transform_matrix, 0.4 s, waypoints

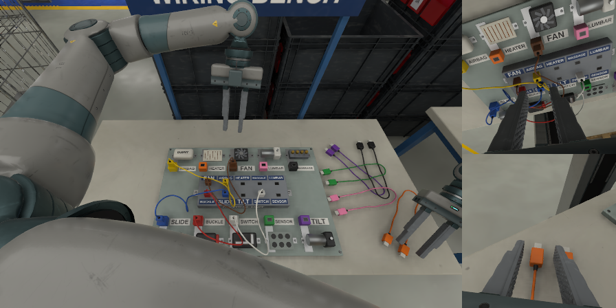R 358 -468 24, -74 30 -61, 38 93 0, 45. L 474 134 217, -47 -8 -88, 17 -99 0, 33. Base. Head 19 57. Camera 122 21 644, 51 17 -84, 32 -95 0
right matrix: -0.563 0.376 -0.736 0.358 0.231 0.926 0.297 -0.468 0.794 -0.002 -0.608 0.024; gripper: 0.045
left matrix: 0.868 0.172 -0.466 0.474 0.153 -0.985 -0.079 0.134 -0.472 -0.002 -0.881 0.217; gripper: 0.033
base: 0.000 0.000 0.000
head: 0.324 0.999

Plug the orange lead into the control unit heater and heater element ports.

right matrix: -0.566 0.381 -0.732 0.358 0.232 0.925 0.302 -0.468 0.791 0.001 -0.611 0.008; gripper: 0.034
left matrix: 0.868 0.172 -0.466 0.474 0.152 -0.985 -0.080 0.135 -0.473 -0.001 -0.881 0.217
base: -0.001 0.000 0.000
